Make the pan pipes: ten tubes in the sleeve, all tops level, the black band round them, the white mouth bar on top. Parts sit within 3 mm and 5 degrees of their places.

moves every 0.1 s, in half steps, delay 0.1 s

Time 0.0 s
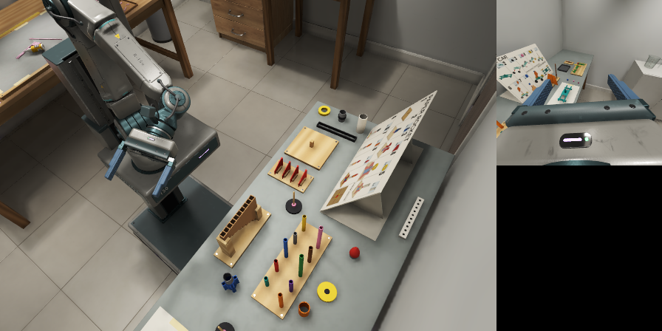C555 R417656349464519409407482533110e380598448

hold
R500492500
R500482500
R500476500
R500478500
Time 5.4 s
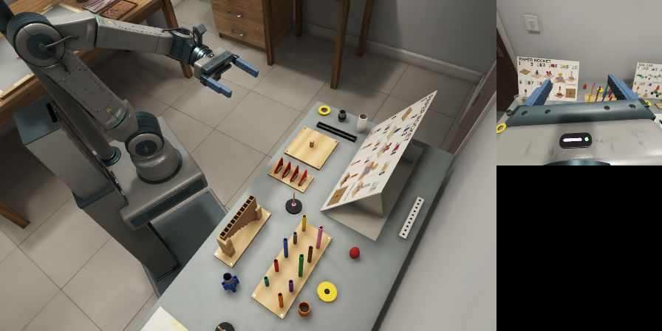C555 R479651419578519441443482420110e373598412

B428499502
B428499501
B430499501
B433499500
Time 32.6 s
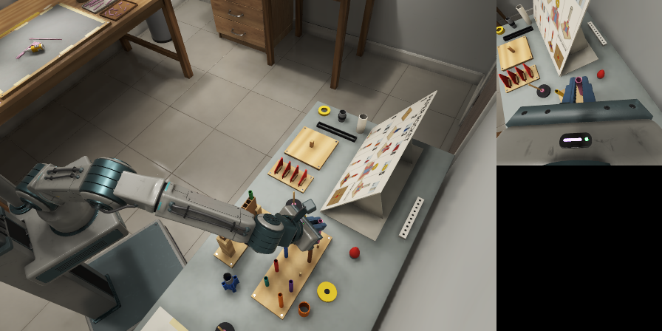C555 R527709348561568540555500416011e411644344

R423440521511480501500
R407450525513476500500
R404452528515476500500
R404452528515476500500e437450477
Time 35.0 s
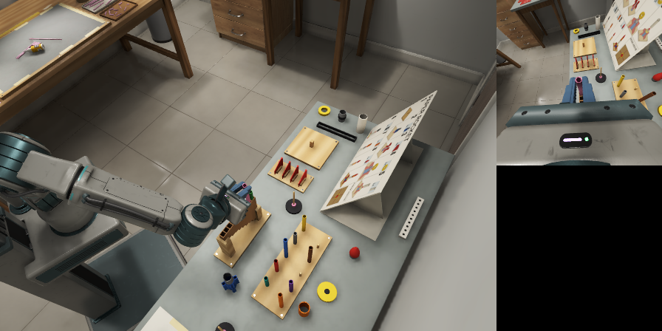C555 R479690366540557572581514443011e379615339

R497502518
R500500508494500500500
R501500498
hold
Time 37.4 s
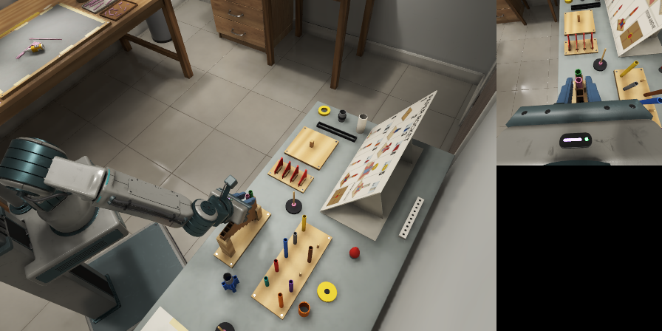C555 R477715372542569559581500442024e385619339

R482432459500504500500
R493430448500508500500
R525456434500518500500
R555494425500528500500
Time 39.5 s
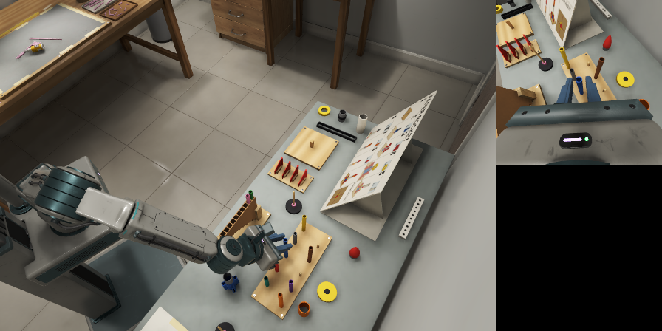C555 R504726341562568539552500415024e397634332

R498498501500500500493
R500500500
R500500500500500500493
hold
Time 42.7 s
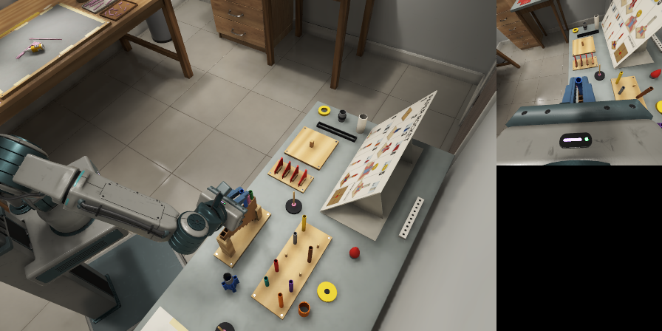C555 R477691363541556572581514443011e378615338

R499510504500498500500
R501508496
R501506496
R500506506491500498500
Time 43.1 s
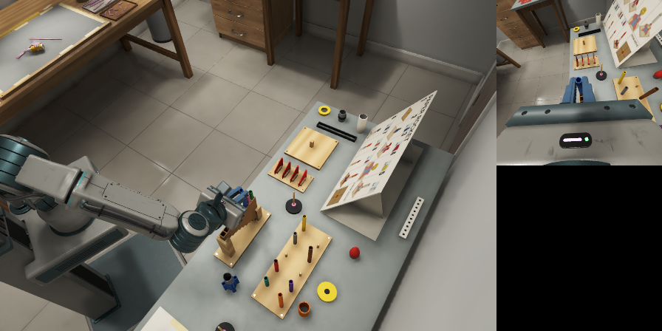C555 R476693365540556572581514443011e379615338

R499506517482500497500
R498502515
hold
R499500498
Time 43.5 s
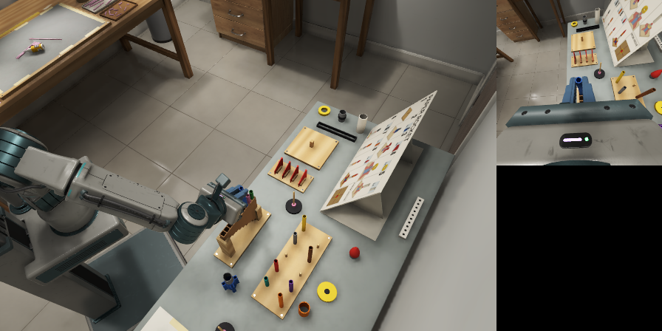C555 R476694367541561568581509443011e378613341

R500500500500500500500
hold
hold
hold
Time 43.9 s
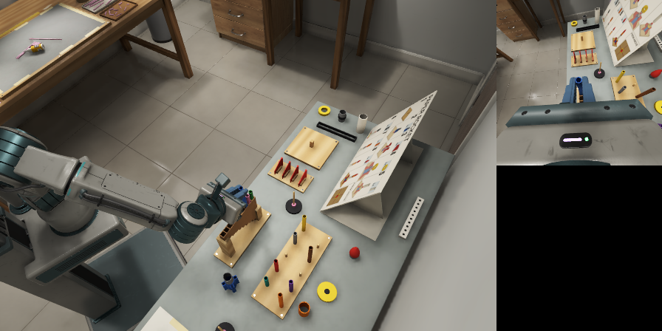C555 R476694367541561568581509443011e378613341

hold
hold
R497508511489500499500
R496520522478500496500
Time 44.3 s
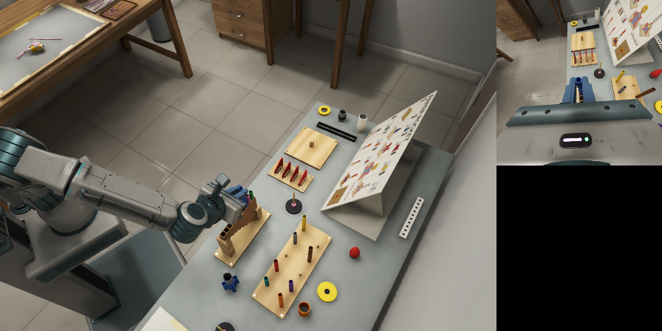C555 R476694367541561568581509443011e378613341

R496540522480500497500
R498560509489500499500
R501574502
R500574500
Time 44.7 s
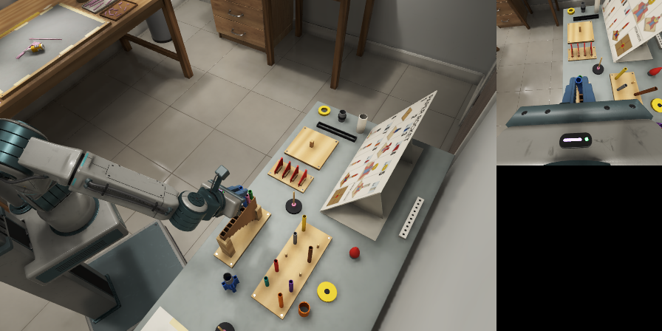C555 R475702370542568560581500442011e379613344

R500558500
R500542500
R500522500
hold
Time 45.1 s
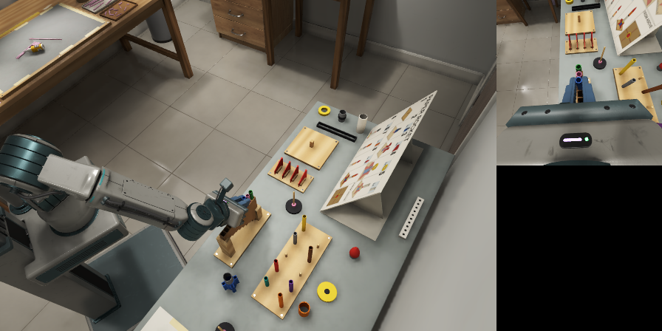C555 R476715370542568560582500442011e384618340

hold
hold
hold
R500500500500500500513
hold
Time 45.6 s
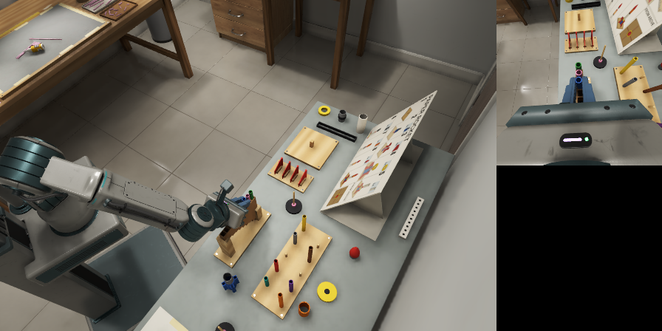C555 R475716370542568560582500442011e384618339

hold
hold
R494486493
R486466481
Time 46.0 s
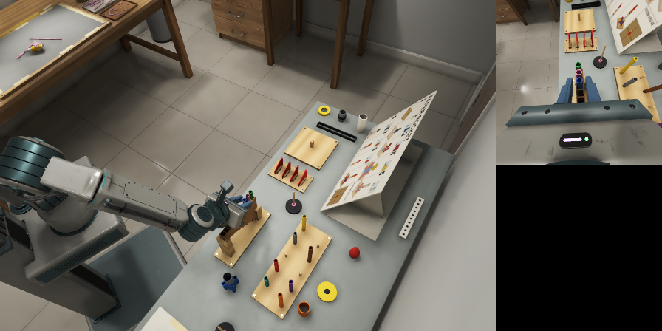C555 R475716370542568560582500442024e385618339

R479448462500502500500
R480442445500504500500e456474500
R494460429500510500500
R516496412500516500500
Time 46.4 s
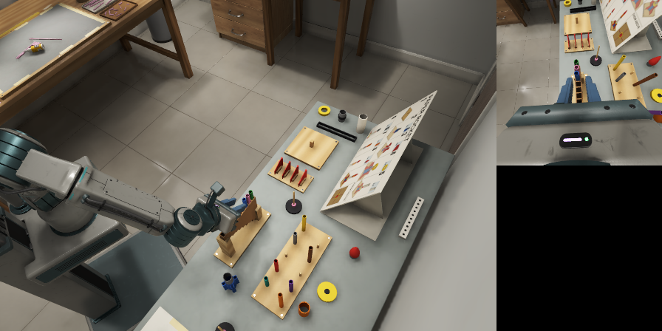C555 R472705361544568558580500440024e378614341

R532524403500520500500
R537534400500522500500
R537532400500522500500
R538532401500522500500
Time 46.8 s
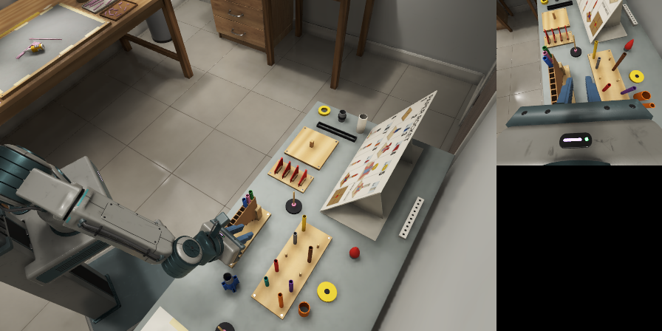C555 R478710340552568552570500429024e379618334

R537532400500522500500
R535532400499522498500
R535532400499522498500
R536532402500522500500e520550461
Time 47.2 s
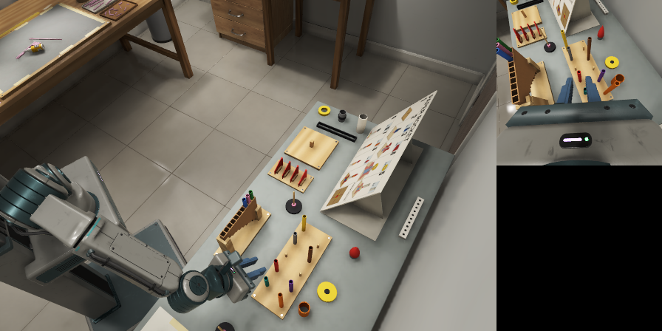C555 R486716319560568543558500419024e385627327

R532526418500518500500
R522520439500514500500
R513510465498510499500
R504504486
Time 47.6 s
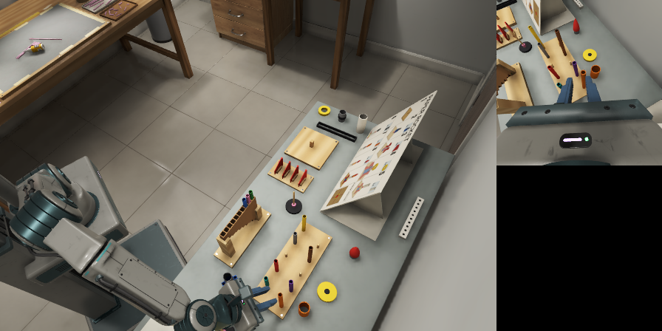C555 R492722303564568536548501412024e389636320

hold
hold
hold
R512512507
R524522512
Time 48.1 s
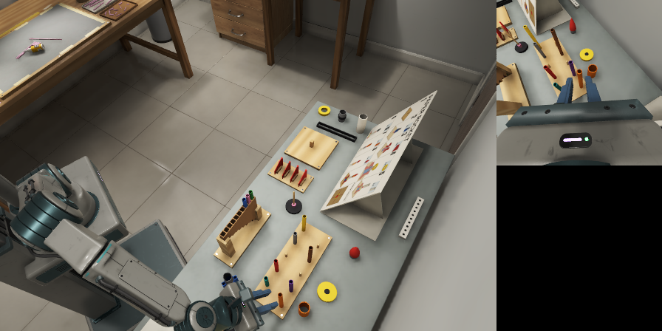C555 R492722302565568534547499412024e389637320

R529528514
R524524512
R514512506500500500500
hold
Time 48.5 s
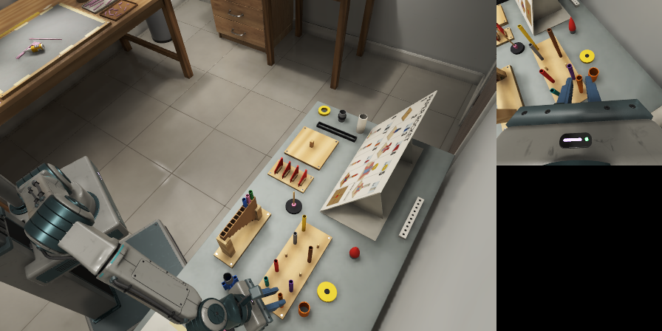C555 R498727305565568534547499412024e393641320

hold
R498500501500500500493
R500500500
R500500500500500500493
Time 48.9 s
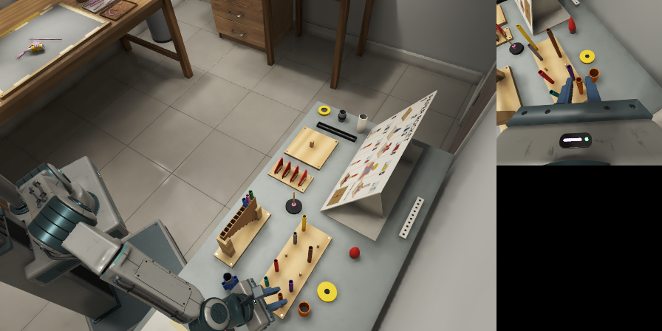C555 R498727305565568535547500412018e394642320

hold
R500500500500500500496
hold
R500500500500500500496
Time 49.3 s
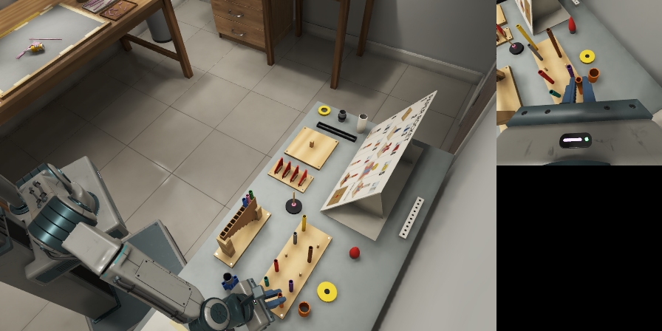C555 R498727305565568535547500412011e394642320

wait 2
R500470500
R499440502
R494416514502496499500
R487412533504492499500
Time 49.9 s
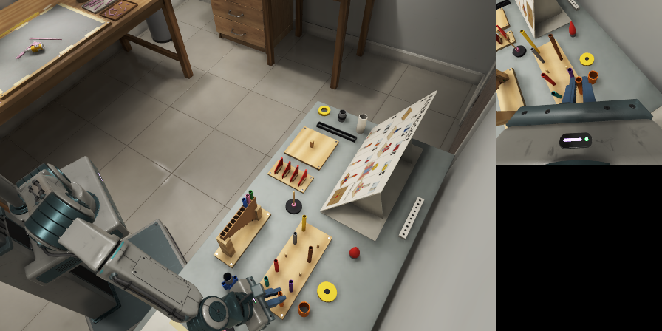C555 R498721305565568535547500412011e393639322

R476424559508484500500
R465442587511476501500
R462454599513474500500
R461456603512474499500
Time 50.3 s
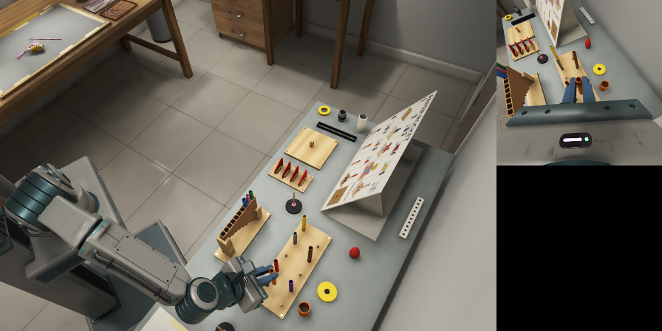C555 R493706317561566545557504418011e388629327

R459454602512472499500
R459454602515472500500
R458454600515474500500e476472517
R459458595512474499500
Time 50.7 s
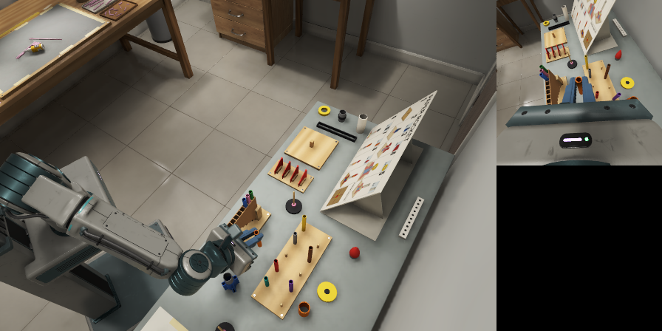C555 R485696339551561561571510431011e383621333

R463474580508480500500
R471494565506488500500
R478508546504494501500
R482514530
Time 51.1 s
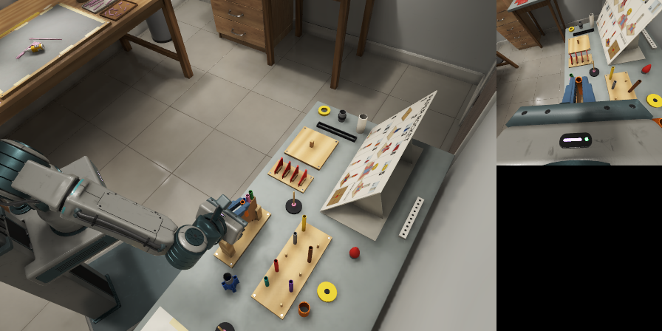C555 R477691356542556572580514442011e379616336

R490512515
hold
hold
hold
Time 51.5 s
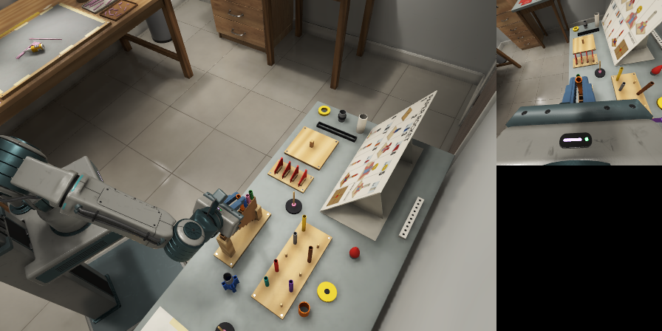C555 R474693360541556572581515443011e378615337

R497506505
R495512510
R496512509
R499508502
R501508496
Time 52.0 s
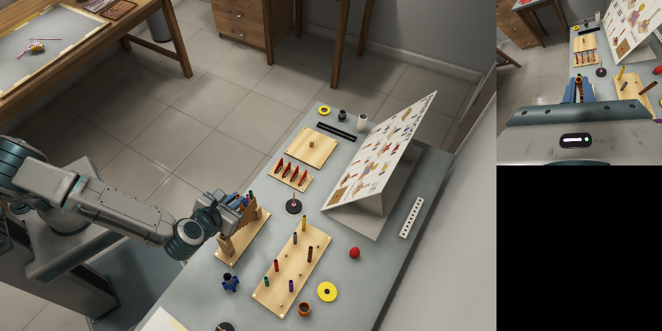C555 R474694361541556572581515443011e378615337

R501506496498500499500
R499506504491500498500
R498504515482500497500
R498502513
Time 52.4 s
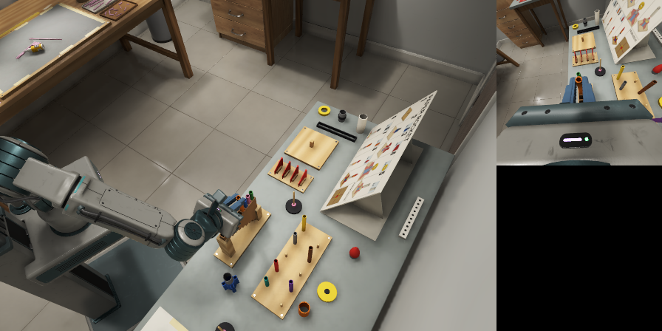C555 R474696361541557571581513443011e378615338

hold
hold
hold
hold
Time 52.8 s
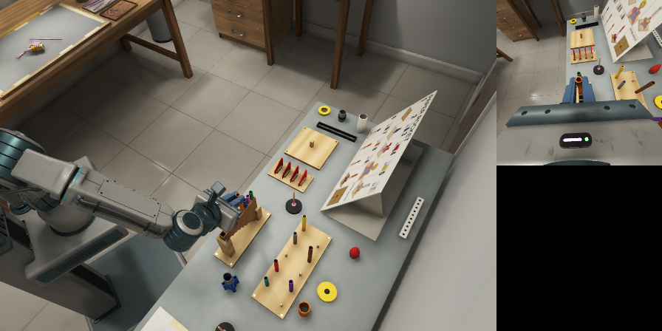C555 R474696363542561568581509442011e377613340

hold
R499508511489500499500
R497518520479500498500
R497536520480500497500
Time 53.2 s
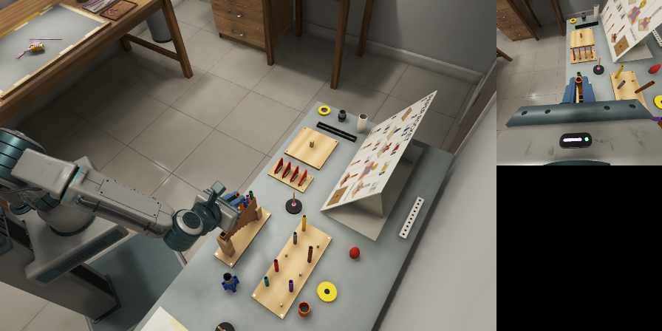C555 R473697363542562566581507442011e377613341

R499554511489500497500
R501568502496500499500
R500568500
R500554500e521526471
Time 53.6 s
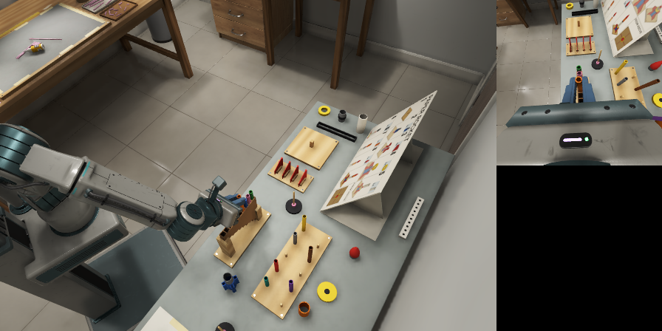C555 R473707366543568560581500442011e379614342

R500538500e512520478
R498520499e507510490
hold
R500500500
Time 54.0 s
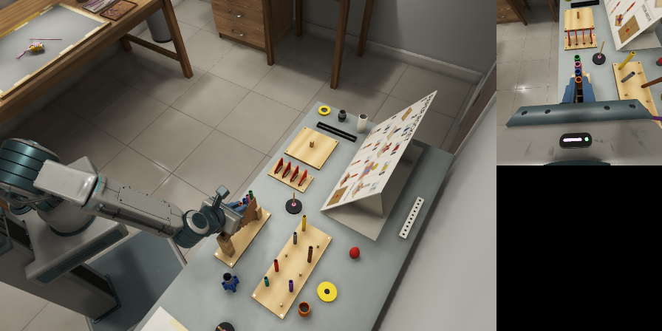C555 R473716366543568560581500442011e383618338

hold
R500500500500500500513
hold
hold
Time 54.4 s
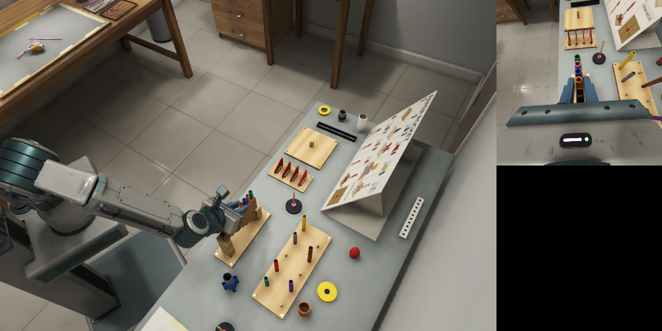C555 R473716366543568560581500442024e383618338

hold
R499496498
R490476488
R482454474
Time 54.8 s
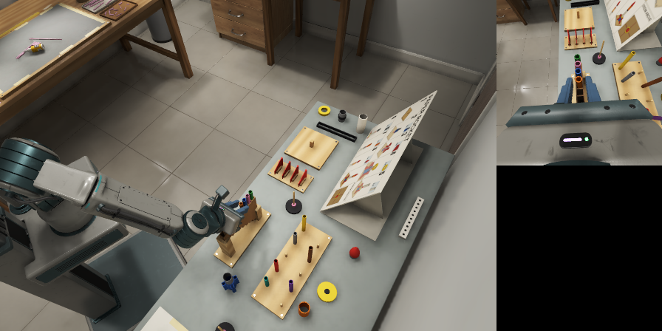C555 R473716366543568560581500442024e383618338

R482432461500502500500
R495424454500504500500
R528428452500510500500
R562444455500516500500
